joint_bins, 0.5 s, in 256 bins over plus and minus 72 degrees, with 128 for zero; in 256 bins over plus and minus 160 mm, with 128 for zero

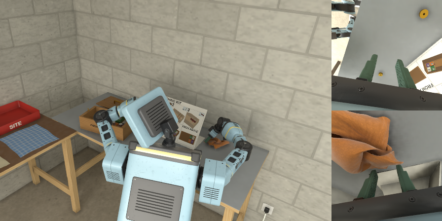R joints 121 32 -88 60 108 -70 -44, 693 -189 37, 17 44 -88, -94 34 0, 41. L joints 136 43 -77 108 113 -94 -20, 462 145 188, 0 -24 -97, 100 -1 0, 41. Torso joints 334. Base. Camera -956 -194 1137, 86 17 -48, 23 -97 6

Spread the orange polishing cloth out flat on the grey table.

124 125 128 124 127 131 126 96 128 128 128 128 128 128 128 94 128 128 128 128
